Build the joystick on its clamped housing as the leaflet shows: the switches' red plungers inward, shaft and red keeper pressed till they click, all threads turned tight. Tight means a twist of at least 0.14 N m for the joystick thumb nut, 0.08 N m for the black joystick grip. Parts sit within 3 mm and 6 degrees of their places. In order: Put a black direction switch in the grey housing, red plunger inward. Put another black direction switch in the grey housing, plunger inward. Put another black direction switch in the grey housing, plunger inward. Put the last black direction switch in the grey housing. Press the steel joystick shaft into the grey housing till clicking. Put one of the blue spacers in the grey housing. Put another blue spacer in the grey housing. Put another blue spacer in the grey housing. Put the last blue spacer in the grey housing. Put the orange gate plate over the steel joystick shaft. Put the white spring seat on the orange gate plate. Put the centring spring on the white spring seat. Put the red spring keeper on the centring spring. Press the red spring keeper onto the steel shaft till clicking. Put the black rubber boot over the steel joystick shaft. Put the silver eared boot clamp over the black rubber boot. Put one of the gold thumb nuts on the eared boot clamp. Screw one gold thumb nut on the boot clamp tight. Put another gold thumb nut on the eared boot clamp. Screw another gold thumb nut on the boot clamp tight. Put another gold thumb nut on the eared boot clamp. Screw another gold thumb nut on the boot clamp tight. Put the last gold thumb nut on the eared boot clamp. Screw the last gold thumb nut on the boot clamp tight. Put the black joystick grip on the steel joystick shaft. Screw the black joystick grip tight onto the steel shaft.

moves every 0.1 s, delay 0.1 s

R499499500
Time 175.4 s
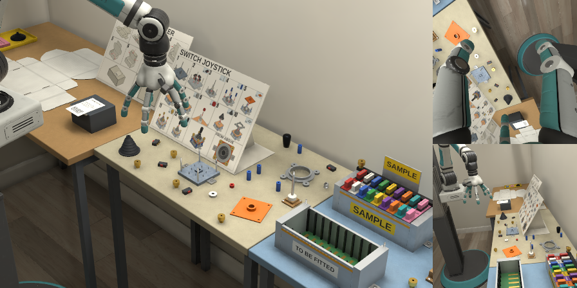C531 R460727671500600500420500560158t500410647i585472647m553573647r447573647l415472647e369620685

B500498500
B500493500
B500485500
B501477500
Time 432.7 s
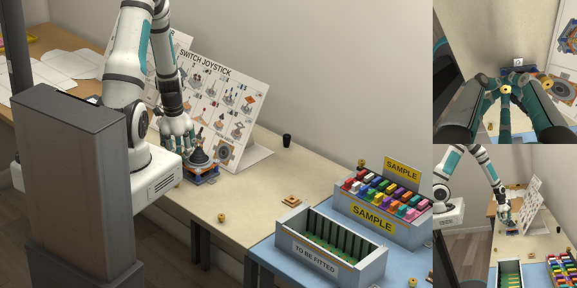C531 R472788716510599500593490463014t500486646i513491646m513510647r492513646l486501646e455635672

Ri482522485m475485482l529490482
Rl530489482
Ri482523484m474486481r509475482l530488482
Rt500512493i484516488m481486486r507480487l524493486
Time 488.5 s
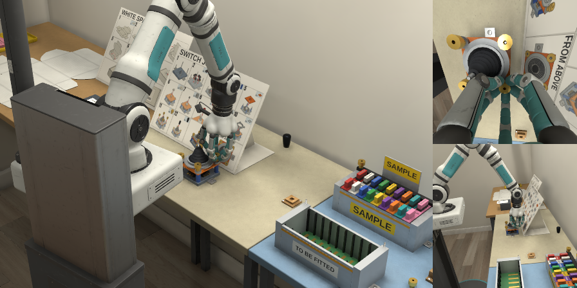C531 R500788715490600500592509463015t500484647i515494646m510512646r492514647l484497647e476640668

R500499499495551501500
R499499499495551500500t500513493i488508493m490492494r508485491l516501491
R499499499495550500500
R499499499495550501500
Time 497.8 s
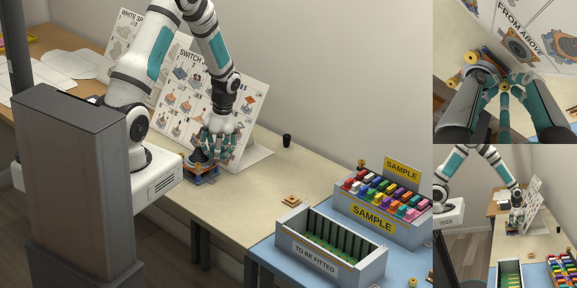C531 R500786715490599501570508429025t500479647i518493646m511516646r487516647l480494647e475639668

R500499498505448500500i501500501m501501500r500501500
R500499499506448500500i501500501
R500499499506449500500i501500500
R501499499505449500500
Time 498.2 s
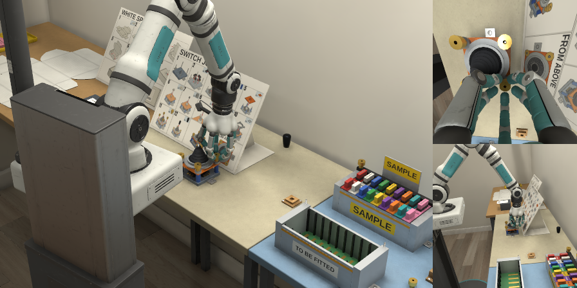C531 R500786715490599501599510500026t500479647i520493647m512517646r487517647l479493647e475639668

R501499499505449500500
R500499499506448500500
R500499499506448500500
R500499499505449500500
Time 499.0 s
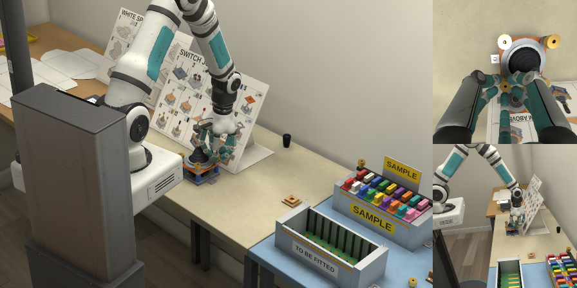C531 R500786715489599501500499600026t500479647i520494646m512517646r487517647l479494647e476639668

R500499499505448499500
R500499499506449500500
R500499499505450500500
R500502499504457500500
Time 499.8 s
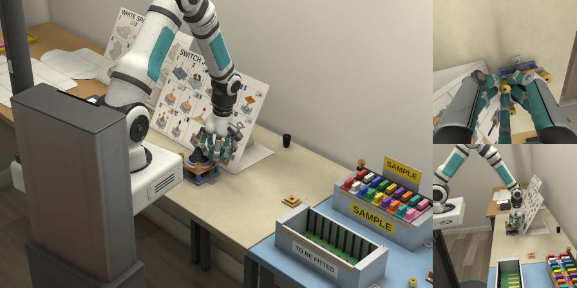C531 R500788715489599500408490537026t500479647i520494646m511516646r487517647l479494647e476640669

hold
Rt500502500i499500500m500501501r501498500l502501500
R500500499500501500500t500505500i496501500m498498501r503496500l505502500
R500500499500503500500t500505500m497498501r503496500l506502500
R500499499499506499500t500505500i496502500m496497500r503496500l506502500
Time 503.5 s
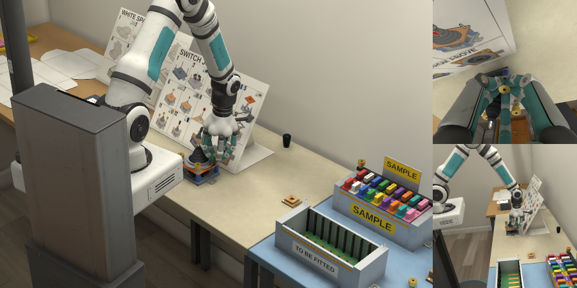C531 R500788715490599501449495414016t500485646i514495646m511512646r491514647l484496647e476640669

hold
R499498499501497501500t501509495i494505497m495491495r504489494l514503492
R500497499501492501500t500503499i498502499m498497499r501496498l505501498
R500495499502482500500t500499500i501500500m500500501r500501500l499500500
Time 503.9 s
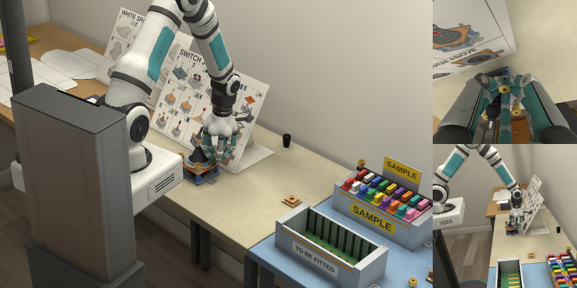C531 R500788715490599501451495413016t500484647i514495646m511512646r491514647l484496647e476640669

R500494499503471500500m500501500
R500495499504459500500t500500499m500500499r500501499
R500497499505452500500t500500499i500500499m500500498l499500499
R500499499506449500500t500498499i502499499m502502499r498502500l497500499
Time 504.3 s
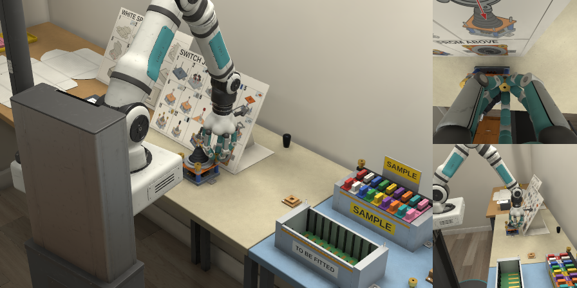C531 R500786715490599500499500400019t500483647i516495646m511513647r491516647l482495648e475639668

R500500498506448500500t500496500i503498499m503503500r497503500l496499499
R500500498505448500500t500497500m502502500
R501499499505449500500
R501499499506449500500i501500501m500501500r499500500l499499500
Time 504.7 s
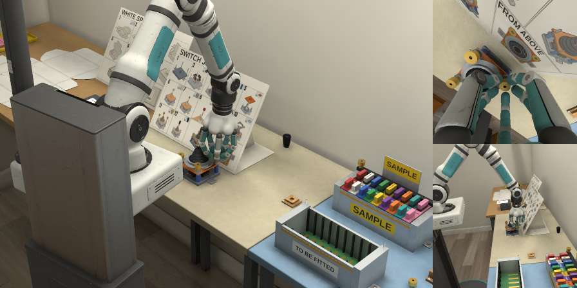C531 R500786715490599500570507429026t500479646i519493645m513516646r488518646l479494647e475639668

R500499499506448500500l500499500
R500499499505448500500t500499500i501500501
R500499499505448500500m499501500
R500499498506448500500
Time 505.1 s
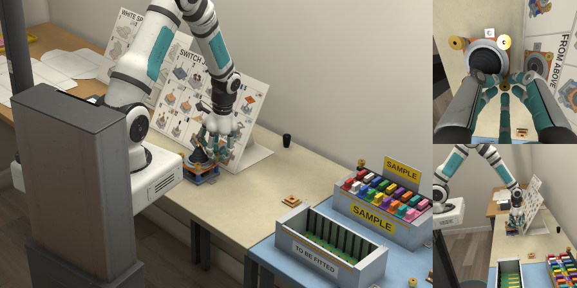C531 R500786715490599500599510500027t500479646i520493646m513516646r487518647l479493647e476639668

R500499498506449500500
R500499499505449500500
R500500499505448500500
R500500499506448500500
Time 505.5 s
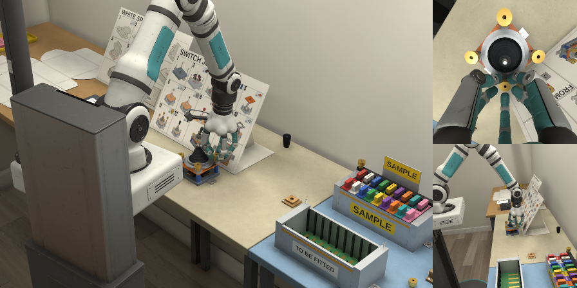C531 R500786715489599500570507571027t500478646i520493646m512517646r487518647l479493647e476639668

R501499499506449500500
R500499498505448499500
R499499498505448499500
R500499499506448500500i501499501
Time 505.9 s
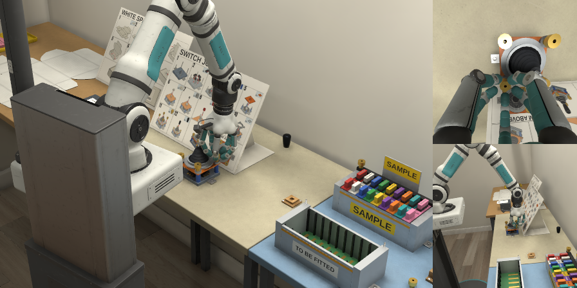C531 R500786715490599500499500600027t500478646i520494646m512517646r487518647l479493647e475639668

R500499499506448500500
R500499499505449500500
R500499499505449500500
R500500499506449500500
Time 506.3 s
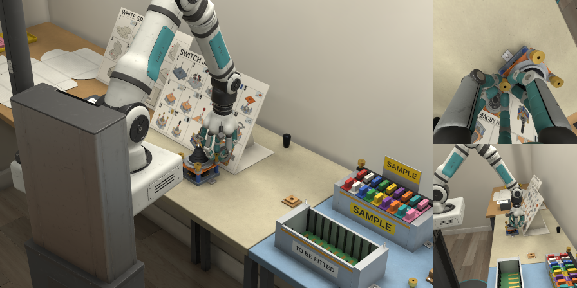C531 R500786715489599500429492570027t500478646i521493647m511517646r487518647l479493647e476639668

R499502498505456500500m503501501
R499504498504467499500
R500503499502481499500m501501501
R500501499501493500500
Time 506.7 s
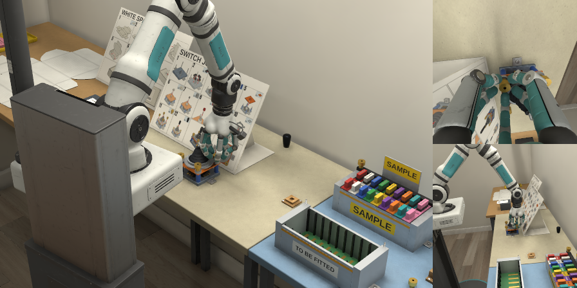C531 R500788715490599500402490518027t500478646i521493647m513517646r487518647l479493647e476640669

hold
hold
R500499498500502500500t500501500i498501500m499498500r500499500l501500500
R500499499500503500500t500504500i495502500m497496500r502496500l505501500
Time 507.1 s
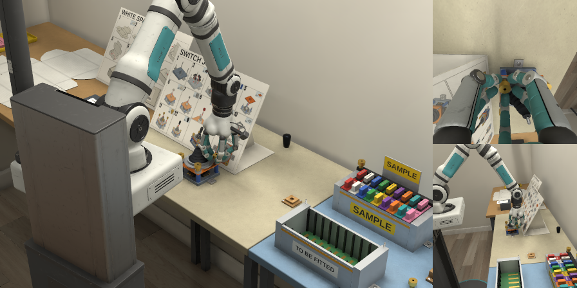C531 R500788715489599501402490515028t500478646i521493647m513518647r487518647l479493647e476640669

R500499499499506500500i495502499m497495499
R500499499499511500500t500504501i494502500m496495500r503496500l505502500
R500499499498519500500t500504500i495502500m497496500r503496500l505502500
R500499499497528500500t500499500i499500500m499500500r503496500l501500500
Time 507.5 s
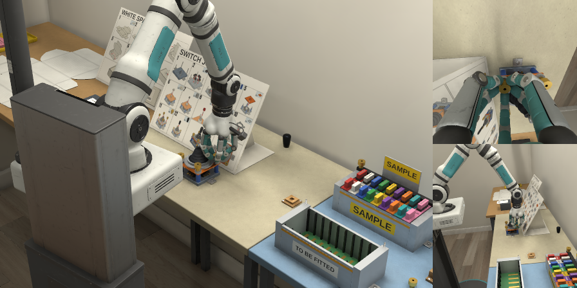C531 R500788715490599500404490525020t500482647i517495647m511514647r489515647l483494647e476640669

R500499499496539500500t500504498i494502497m496495497r503496498l506501497
R500500499495546500500t500511494i485505490m490487490r508488491l515504491
R500500499495550500500t500518490i477509484m483483485r513480484l523507485
R500499499495551500500m483483484l523506484
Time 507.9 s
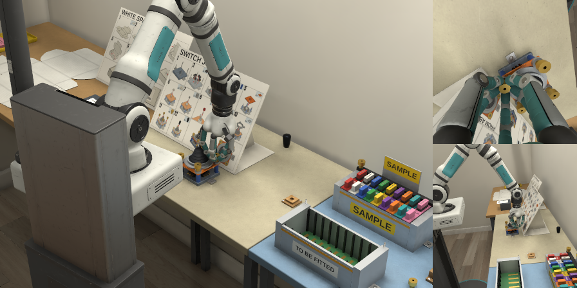C531 R500788715490599500432493572017t500483646i514494647m511511647r492514647l484496647e476640669

R501498499495550500500t500517490i477511483m483481483r512478483l525506483
R501498499495550500500
R500498499495550501500r510477484l525505484
R500498498495550501500i477512483m483482484
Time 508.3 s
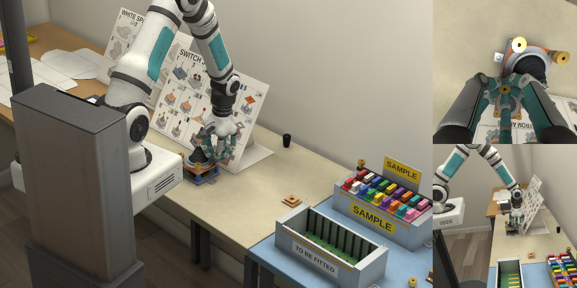C531 R500788715490599500511501599014t500484646i513494646m510511646r493514646l485496646e476640669

R501498498495551500500
R500498498495551500500
R500498498495550501500
R500498498495550501500
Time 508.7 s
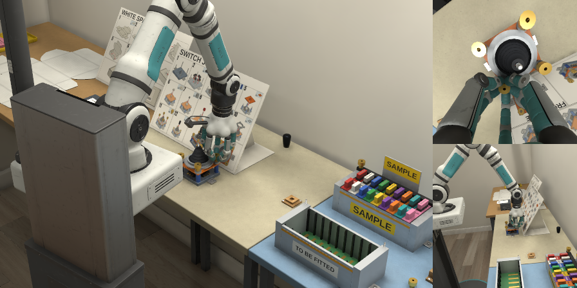C531 R500788715490600501570506571014t500484646i513494646m509511646r493513646l484496646e476640669

R500498498494550501500i478513483r509477484l526504483
R500498498494550501500
R500498497495551501500
R499498498495551501500i478514483m483484485r508477484
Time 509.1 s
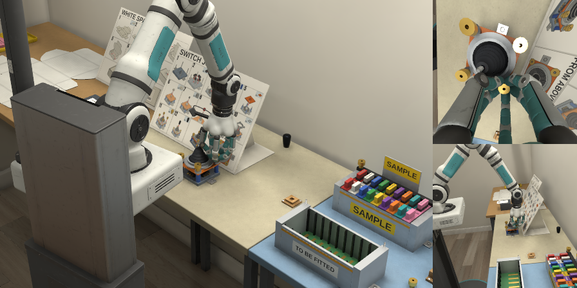C531 R500788715490599501599510493014t500484647i513493646m510510645r493513645l484495646e476640669

R499498498494551500500
R499498498494551501500t500518489i479516483m483485486r506476485l527503482
R499498498495549501500
R499498498496541500500i480519483m480487486r504474484l528499482
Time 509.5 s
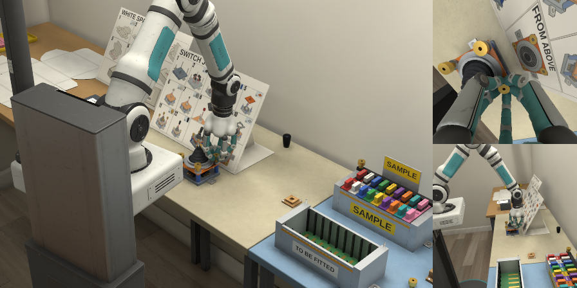C531 R500788715490599500567507426014t500484646i512491646m512508645r494514645l484498646e476640669

R499498499497530500500i481521483m479489487l528495483
R500498499498517501500i481522483m477490487r505474484l528492483
Ri481523483m476491486r505474484l528491483
Ri481524482m475491486r505474484l529490482
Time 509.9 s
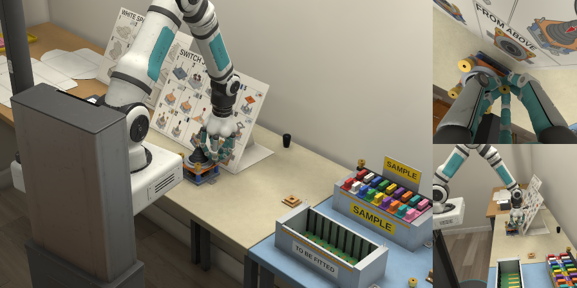C531 R500788715490599500536504407014t500484646i513491646m513507645r493513646l484500646e476640669

Rm475492486l529489482
Rt500512493i483514487m485490490r505481489l522496487
Rt500504498i494502497m495498498r502495497l507498497
Rt500500499i498493500m501500500r501501500l500501500
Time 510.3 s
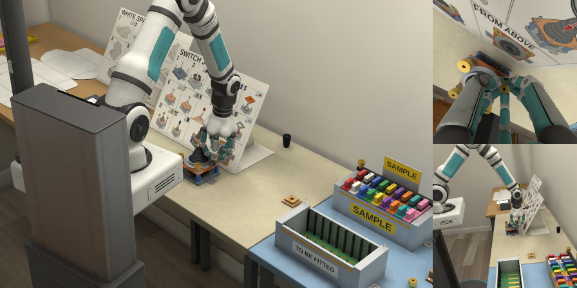C531 R500788715490599500536504407014t500484646i515499646m513507645r491512646l484499646e476640669

Rt500500499i499494500m500501500r500501500l499501500
Ri499494500m500502500r500501500
Rt500500499i499497500r499501500l500499500
Rt500497500i501496499m501503500r498502499l497498499
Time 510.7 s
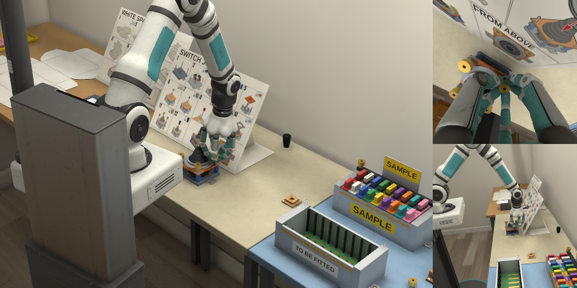C531 R500788715489599500535504406019t500482646i516492647m515508645r491515646l482500647e476640669

Rt500494500i505497499m501508500r496504499l495495499
Ri507499499m501509500r496504500l494493499
Rt500498500i505502500m499507501r497502501l493493501
Rl493492502
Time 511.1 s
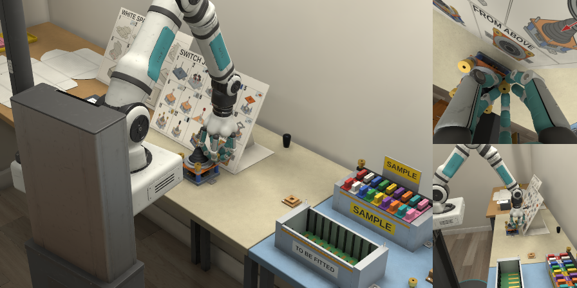C531 R501788715489599500535504406029t500477646i521490646m515516645r488518646l481499644e476640669

Rl493491503
Ri500501501l493490503
Rl492489503
hold
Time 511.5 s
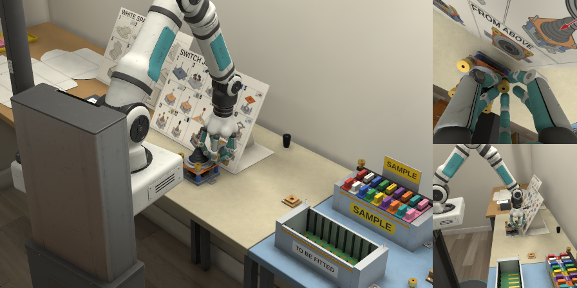C531 R501788715489599500535504406030t500477646i522492647m514518646r487518646l480495645e476640669

Rl492490503
Rl491490504
R498495500l491490504
R498489500l491490504
R497481498501496499500
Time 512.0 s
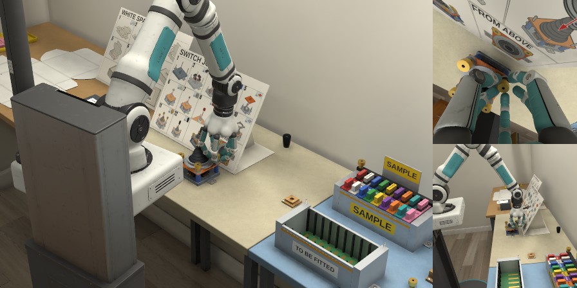C531 R501787715489599500535504407030t500477646i522493647m514518646r487518646l479492646e475639667

R496475494502489499500l492493503
R494476489503477498500l496496502
R491483486505464496500l501502500
R488490485507456495500l505507498
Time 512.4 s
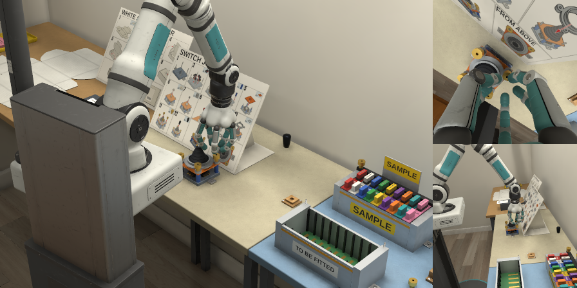C531 R499777712492600502558506419030t500477646i522493647m514518646r487518646l471484649e470631660

R487495484506454495500l506508497
R485498484505453495500
R483500485505453494500l503503499
R482505485504458494500
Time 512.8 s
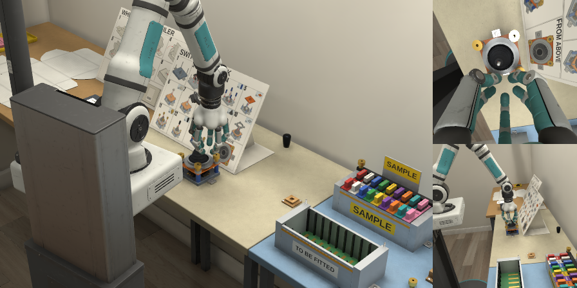C531 R492776706497600507597505477030t500477646i522493647m514518646r487518646l477492647e465627655

R483513486503464494500
R488517490502474496500
R494516494501487498500
R497510497500495499500
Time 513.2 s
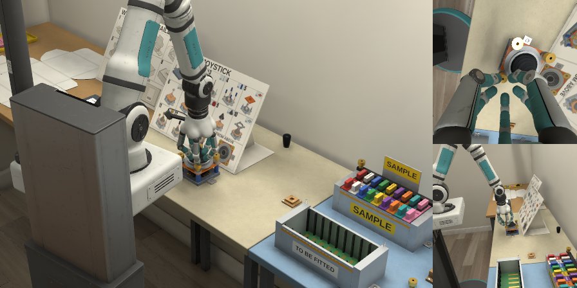C531 R486781701500599510597497524030t500477646i522493647m514518646r487518646l478493647e464628657

hold
hold
R501500499
R501504499501501501500
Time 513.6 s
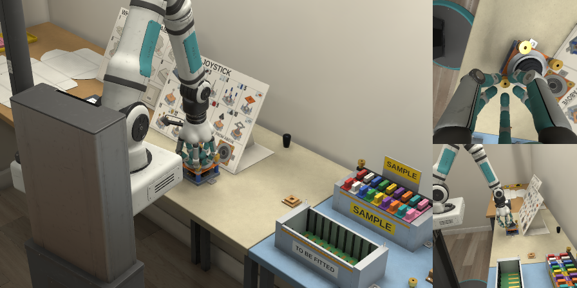C531 R486783701501599510596497526030t500477646i522493647m514518646r487518646l478493647e465628658

R501507499
R501509499
R500509500
hold
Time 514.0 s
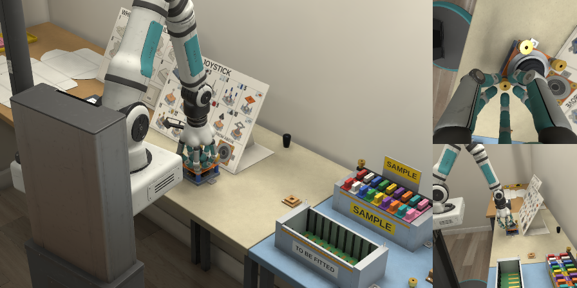C531 R486787701500599511597497526030t500477646i522493647m514518646r487518646l478493647e467631661

hold
hold
hold
R501500499t500501500i498501499m499500500r501499500l502500500
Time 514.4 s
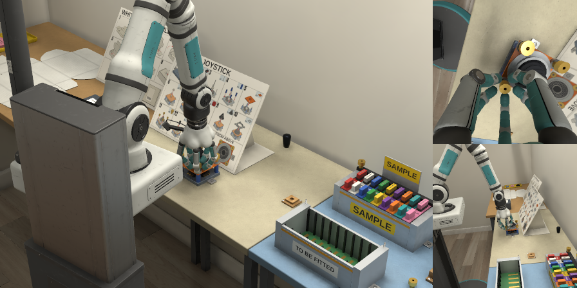C531 R486788702500599511597497526030t500477646i522493647m514518646r487518646l478493647e467631662

Rt500504500i495502499m497497500r503496500l505501500
Ri495502500
Rt500504500i496502500m497497500r503496500l505502500
Rt500504500i496502500m497496500r503496500l505502500
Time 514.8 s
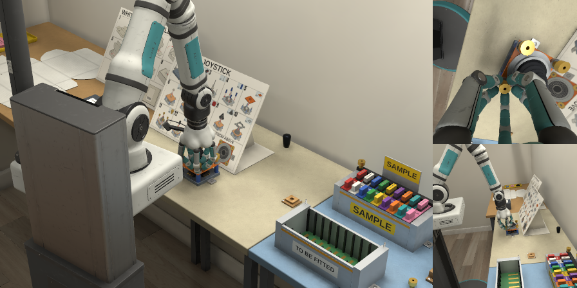C531 R486788702500599511597497526022t500481646i518494647m512516646r489515647l483494647e467631662

Rt500504500i495502500m497496500r503496500l505502500
Rt500499500i499500500m497496500r500499500l501500500
R500499499t500503498i495501497m497496497r503495497l506502497
Rt500510495i485505491m492489492r509487491l515505491
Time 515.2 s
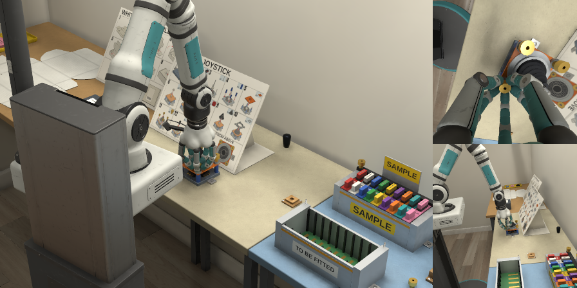C531 R486788702500599511597497526019t500482647i516495647m510513647r490514647l484494648e467631662

Rt500517491i477508485m487482486r514480485l524508484
R500499499500501500500t500518490i475508483m486480484r515478483l526509482
R500499499500512501500i476508483
R499499499500525502500l525508483
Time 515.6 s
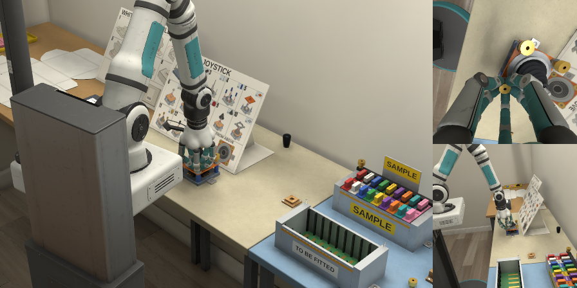C531 R486788702500599511597497523015t500484646i514495646m509513646r492513646l485495647e467631662

R499498498500537504500t500514492i480508487m488484487r511480486l522506486
R500498499501545505500t500511494i483509489m488487489r507481488l520502488
R500498499501547505500t500513492i481513486m484486487r506477486l522499486
R500498499500543505500t500515491i480517484m480487485r507475484l525496485
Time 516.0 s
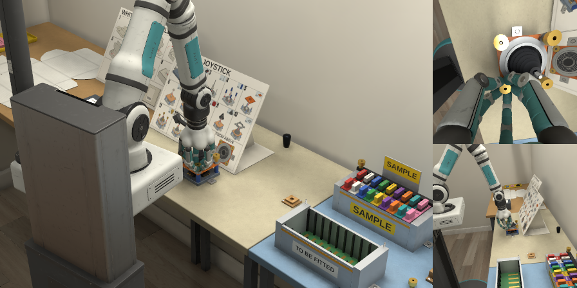C531 R486788701500599511590504458015t500485646i513490646m514508645r496515646l485502645e467631662

R500498499500535504500t500516490i480519483m477488484r505474484l526492484
R500498499500525502500i481520483m476490485r503473484l527488485
R499498498501514501500i482520484m475493487r502473485l528484484
Ri484522485m474495487r500472485l529482484
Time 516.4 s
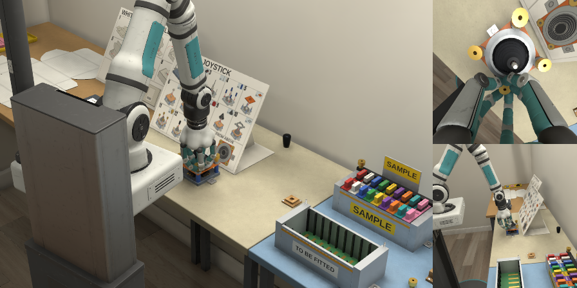C531 R486788702500599510568507427014t500486645i511490645m515505644r499516645l485500646e467631662

Ri485523485m473496487r499470484l529487483
Rt501515491m472496487r498469484l529493483
Rt501511493i487516489m479495490r500476488l521501488
Rt500503498i497503498m496498497r502491496l502504498
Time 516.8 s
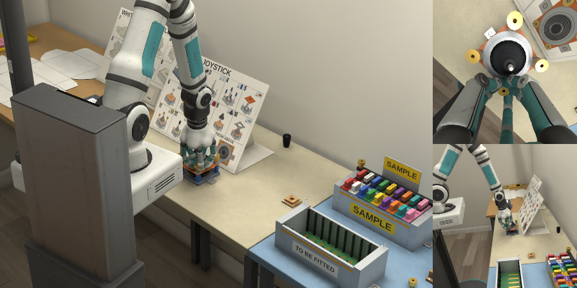C531 R486788703501599511567508426013t500486645i509494644m511506644r496517646l492486644e467631662

Rt500499500i502497501m504499500r503499499l494507502
Rt500499500i502497501m504500500r502499499
Rt500499500i501498500r501499499l496505501
Rt500499499i501499499m500501499r499499499l498503500
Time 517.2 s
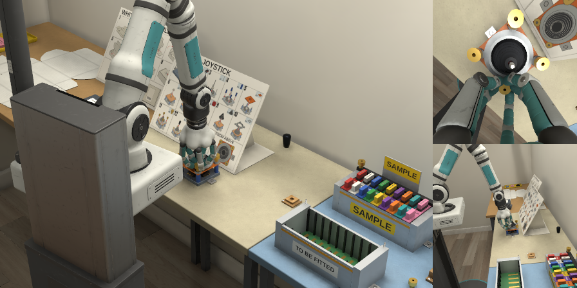C531 R486788702501599511567508426019t500484646i513490646m517506645r499518646l485491646e467631662

Rt500498500i502499499m501503500r498501499l495502500
Rt500496500i506499500m501507501r493503500l492502500
R500499498t500496501i508501501m499511502r489503501l493502500
Rt500496501i507503501m497511502r491501501l496500500
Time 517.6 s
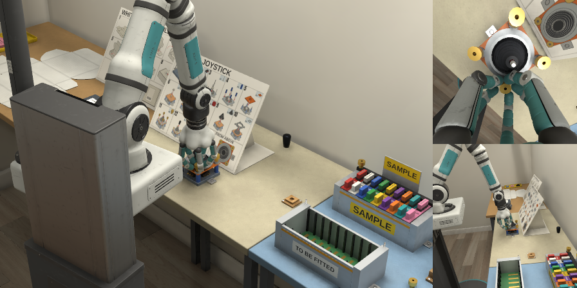C531 R486788701500599511567508426025t500480646i518490645m517512645r493520645l479493646e467631662

Rm497506501r495499501l499500500
Ri501502501r498499501
hold
Rr499499500
hold
R500498499t500498500i502500500m500502500r499501500l499499500
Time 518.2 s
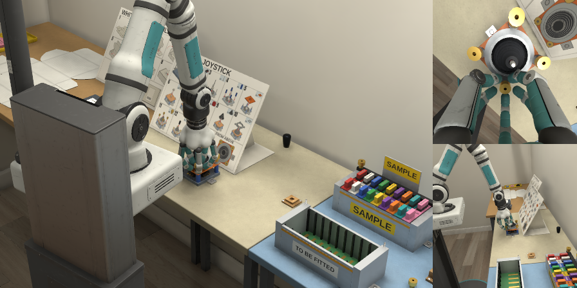C531 R486788702500599511567508426030t500478646i522493647m514518646r487519647l478493646e467631662

R500491499t500494500i505499500m502504500r497504500l496498500
R502483498t500493500i507498500m504506500r496505500l494498500
R513475499499499500500l495498500
R526468501499497500500
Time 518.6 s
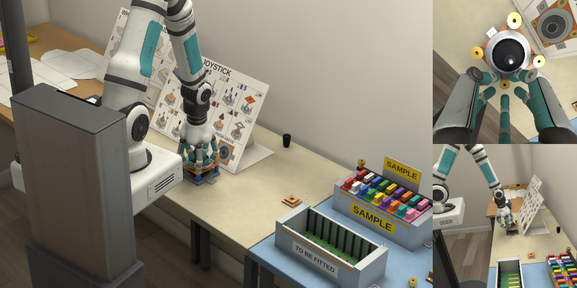C531 R488781702500599510568507427041t500471646i527491647m517523646r483523646l473491646e465627657

R537464504499496500500
R545463506499494499500
R550467509499492499500
R553474512498490499500
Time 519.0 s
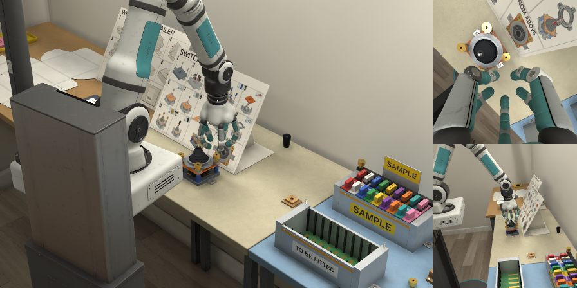C531 R507766705500600509574506433043t500470646i529491647m518525646r483524647l472491646e467624649

R555485517497489499500
R557494520498489499500
R557497522499492499500
R556495523499495499500
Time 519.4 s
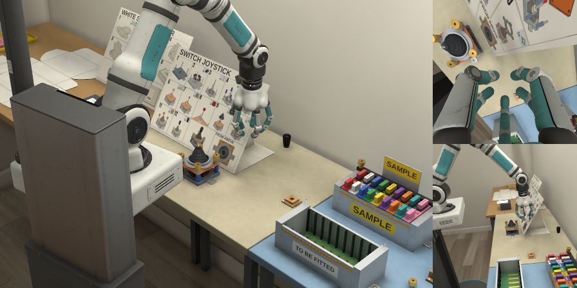C531 R532762713500600506583504445043t500470646i529491647m518525646r483524647l472491646e478632655

R555494523
R555494524501501499500
R552497527501502499500
R546503529501502499500
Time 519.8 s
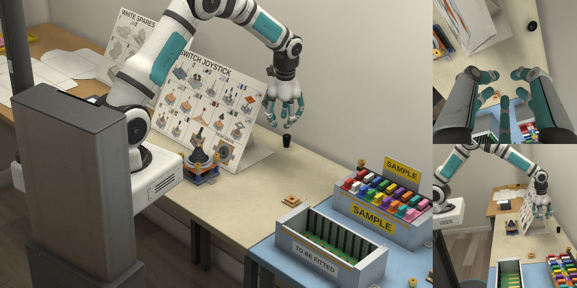C531 R556760724500600505584503445043t500470646i529491647m518525646r483524647l472491646e491645662

R534513533
R522521535
R508527534500499499500
R497530531
